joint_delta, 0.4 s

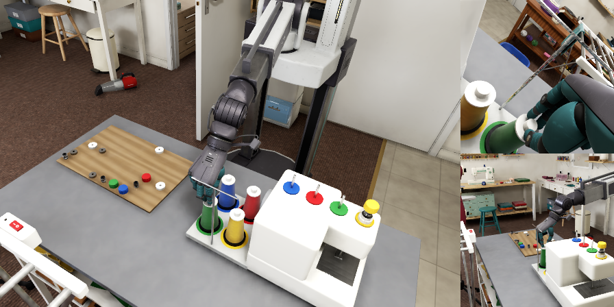R joints -16 81 116 -9 -44 15, 728 184 143, 1 0 -100, 100 9 1, 10, tips 15 34 122, 24 61 123, 6 57 123, -8 29 66, -17 31 59. Torso joints 694. Base. Camera 1201 523 798, -65 -39 -65, -56 82 6

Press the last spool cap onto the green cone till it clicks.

R500490502498509502490t500508497i500497500m500495497r500500498l501500501 B500500500
